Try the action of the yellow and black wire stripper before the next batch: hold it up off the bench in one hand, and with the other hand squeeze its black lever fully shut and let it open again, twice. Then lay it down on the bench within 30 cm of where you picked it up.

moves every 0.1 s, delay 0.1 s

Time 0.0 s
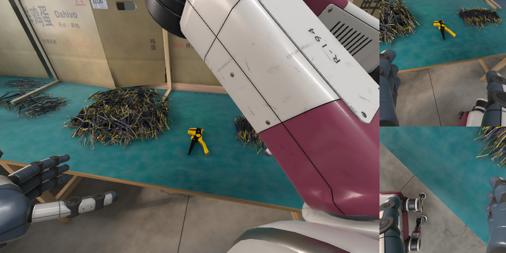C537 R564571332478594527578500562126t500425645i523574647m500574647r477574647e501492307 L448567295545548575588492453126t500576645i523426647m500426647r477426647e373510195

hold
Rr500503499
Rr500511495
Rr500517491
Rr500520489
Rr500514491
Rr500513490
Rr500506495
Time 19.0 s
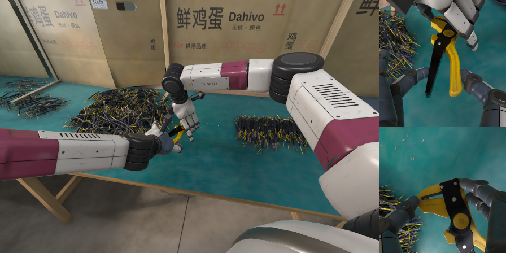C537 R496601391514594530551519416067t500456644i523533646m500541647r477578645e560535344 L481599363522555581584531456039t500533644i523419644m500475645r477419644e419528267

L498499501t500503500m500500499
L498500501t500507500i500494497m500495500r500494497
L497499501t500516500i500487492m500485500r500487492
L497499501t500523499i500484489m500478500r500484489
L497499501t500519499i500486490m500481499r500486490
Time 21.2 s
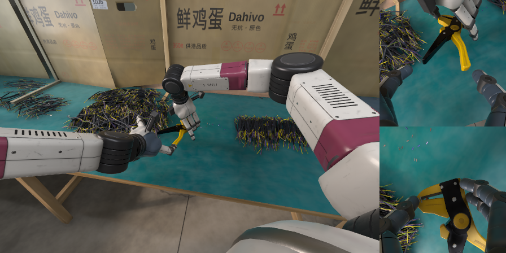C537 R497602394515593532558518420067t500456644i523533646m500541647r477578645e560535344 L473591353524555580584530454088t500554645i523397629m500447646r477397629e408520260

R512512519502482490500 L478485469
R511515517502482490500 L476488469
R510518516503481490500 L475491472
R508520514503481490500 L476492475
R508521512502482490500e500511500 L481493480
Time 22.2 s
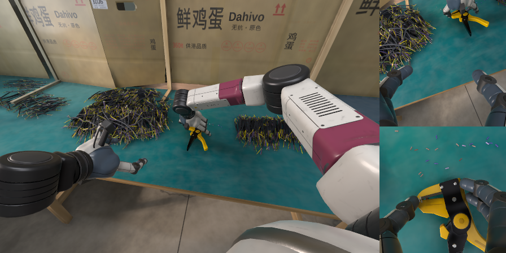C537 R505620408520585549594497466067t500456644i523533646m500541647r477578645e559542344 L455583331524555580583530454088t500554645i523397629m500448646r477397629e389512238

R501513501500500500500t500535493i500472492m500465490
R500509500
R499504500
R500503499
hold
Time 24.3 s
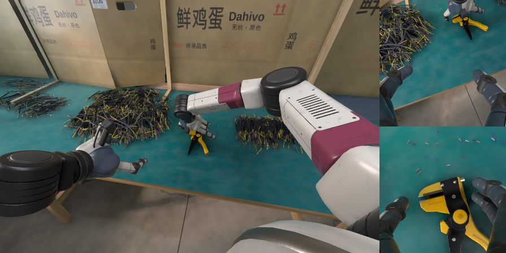C537 R505624408520584550595496469094t500439644i523551647m500551647r477602630e558543344 L455583331524555580583530454088t500554645i523397629m500448646r477397629e389511238

R491453477t500507501
R490451474
R490455475t500503500e506482498
R491462478t500502500
R493475484
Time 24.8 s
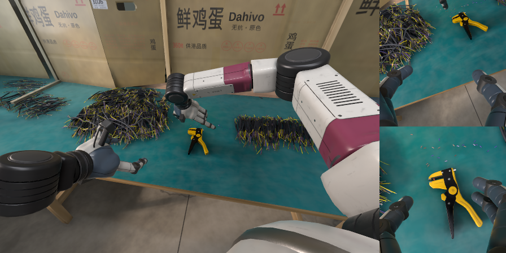C537 R501599395520584550595496469087t500446645i523551647m500551647r477603629e563532343 L455582331524555580583530454088t500554645i523397629m500448646r477397629e389511238

R496487492
hold
hold
hold
hold
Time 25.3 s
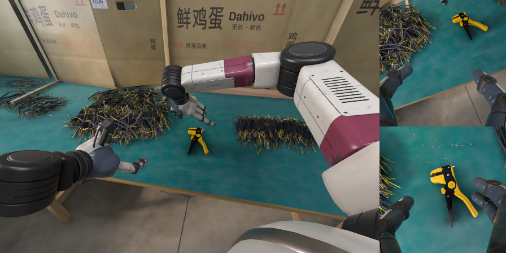C537 R499594392520584550595496469086t500447645i523551647m500551647r477603629e563529343 L455582331524555580583530454088t500554645i523397629m500448646r477397629e389511238

hold
hold
hold
hold
hold
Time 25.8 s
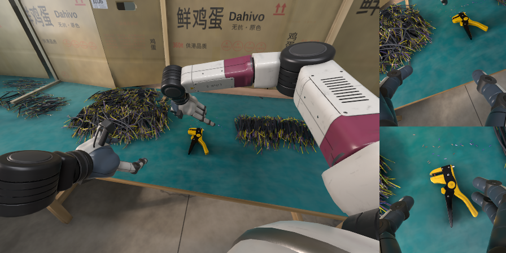C537 R499594392520584550595496469086t500447645i523551647m500551647r477603629e563529343 L455582331524555580583530454088t500554645i523397629m500448646r477397629e389511238

hold
hold
hold
hold
hold
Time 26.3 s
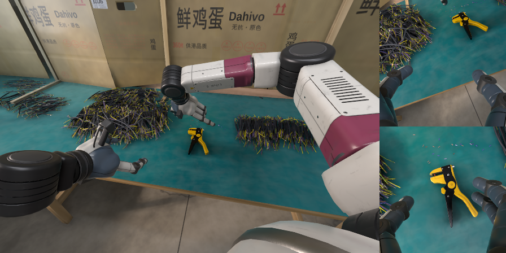C537 R499594392520584550595496469086t500447645i523551647m500551647r477603629e563529343 L455582331524555580583530454088t500554645i523397629m500448646r477397629e389511238

done
